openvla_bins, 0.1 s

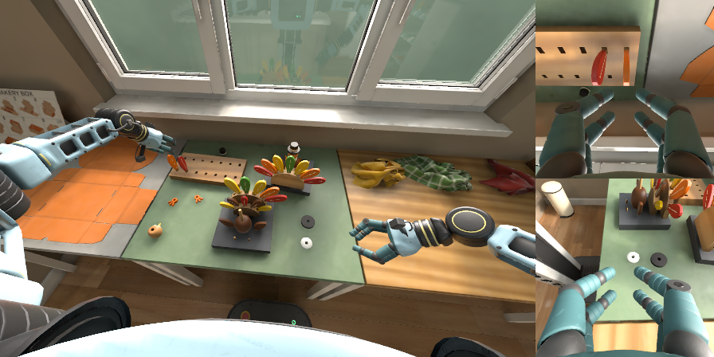R 255 178 497, -72 36 59, 11 -79 61, 23, tips 19 -20 131, 19 20 131, -19 20 131, -19 -20 131. L -404 -124 718, 9 16 98, -99 -13 11, 28, tips 19 22 131, 19 -22 131, -19 -22 131, -19 22 131. Base. Camera 634, 0 -63 -78

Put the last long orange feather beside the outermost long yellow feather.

128 128 128 128 128 128 53 128 128 128 128 128 128 128 128 128 128 128 128 128 128 129 128 128 128 63 128 128 128 128 128 128 128 128 128 128 128 128 128 128 128
